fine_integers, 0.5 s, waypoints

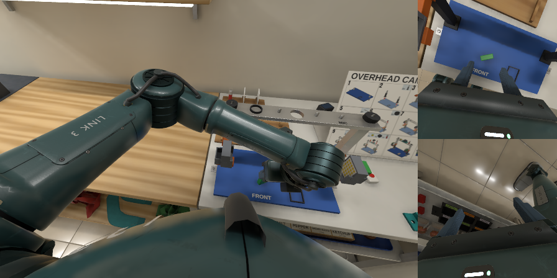R 137 -354 430, 0 -1 -100, -66 75 -1, 110. L 374 -135 892, 40 7 -91, 11 -99 -2, 58. Base. Head 9 49. Camera 107 12 1327, 65 10 -75, 15 -99 0
13736,-35449,42953,10994,-29424,199,11000,37427,-13542,89187,-30229,-1623,-6403,5803,0,0,0,1494,8485

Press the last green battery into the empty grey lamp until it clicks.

13761,-35487,42959,10974,-29433,187,11000,37753,-14592,87497,-28088,-7427,-7377,5803,-7,-25,-3,1510,8485
